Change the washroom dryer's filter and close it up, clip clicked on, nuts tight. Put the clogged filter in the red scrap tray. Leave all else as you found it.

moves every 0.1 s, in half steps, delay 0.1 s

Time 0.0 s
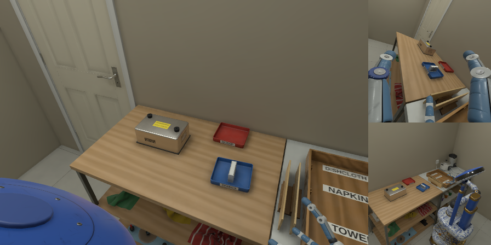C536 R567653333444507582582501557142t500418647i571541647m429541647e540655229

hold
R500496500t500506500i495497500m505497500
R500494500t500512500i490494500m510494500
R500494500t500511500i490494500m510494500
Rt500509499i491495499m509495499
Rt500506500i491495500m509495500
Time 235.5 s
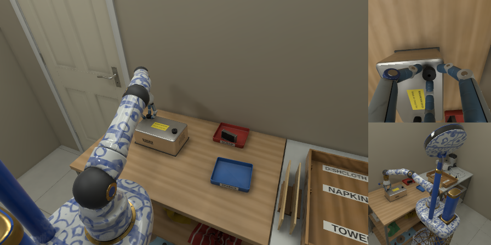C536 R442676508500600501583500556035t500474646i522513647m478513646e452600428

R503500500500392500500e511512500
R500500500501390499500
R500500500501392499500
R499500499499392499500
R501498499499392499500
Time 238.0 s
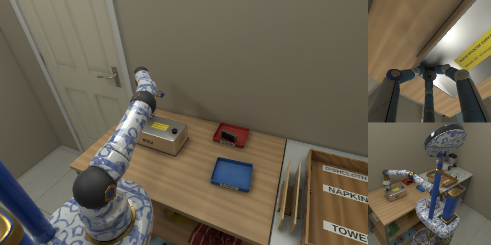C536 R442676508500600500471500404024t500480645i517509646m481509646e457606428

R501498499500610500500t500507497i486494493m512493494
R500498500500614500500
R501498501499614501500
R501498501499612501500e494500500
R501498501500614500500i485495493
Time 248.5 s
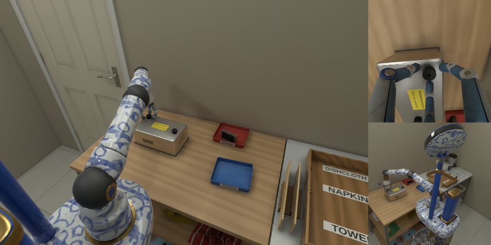C536 R442676508500600500588500547046t500469646i527515646m473515646e451600428

R499436496516500499500t500483500i515509500m485509500
R500440492528500498500t500482500i516509500m484509500e546408447
R501446486536500497500t500482500i516509500m483510500e548400434
R499448482538500497500t500482500i516509500m484510500e537402428
R497452476537500499500t500482500i516509500m484510500
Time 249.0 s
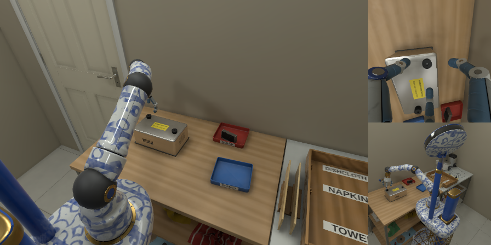C536 R442661507502598518588490546093t500445647i547527647m453527647e458582418

R498454472537500499500t500485501i516510500m484509500
R499456466536500497500t500486500i516509499m484509499
R497460464536498497500t500484496i516509495m484509495
R497462462536498497500t500484493i515509492m485508492
R497466462534500499500t500480488i516509488m484509488
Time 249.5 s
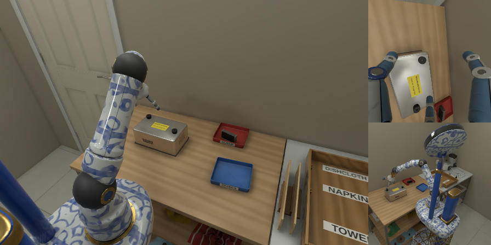C536 R442649501504587550588473540142t500419646i572541646m428542646e458559398

R497472464531500498500t500480485i517510487m483510487
R497476473526500498500t500482486i515509488m485509488e414460457
R497482481517500501500t500490492e433476472
Re469490487
R501500499500500500500
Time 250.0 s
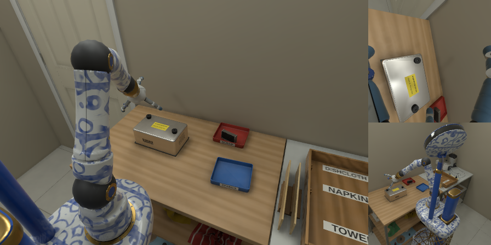C536 R441641493504571570587463532142t500392628i593554631m407554631e440546385

Rm498501498
hold
hold
hold
hold
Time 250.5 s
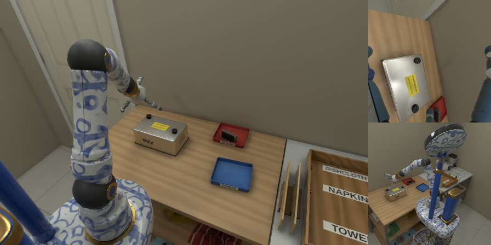C536 R441641493504571570587463532142t500391627i594554630m407554630e440546385

hold
hold
hold
hold
hold
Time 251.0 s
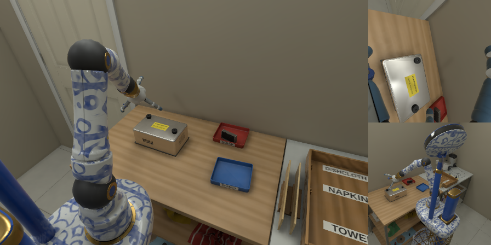C536 R441641493504571570587463532142t500391627i594554630m407554630e440546385

done
